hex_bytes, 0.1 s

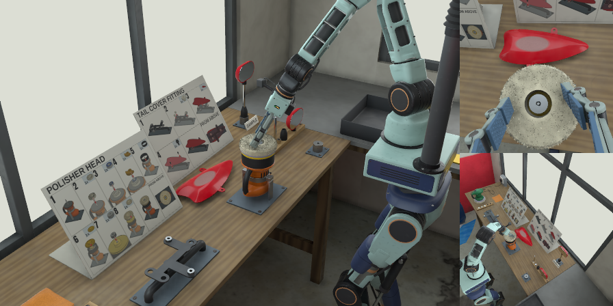R 83 849 1549, -43 90 12, 25 -1 97, 77. Base. Camera 1093, -1 51 86, 100 1 0

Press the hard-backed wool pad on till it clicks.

7F77FC80C80080080072B800800800
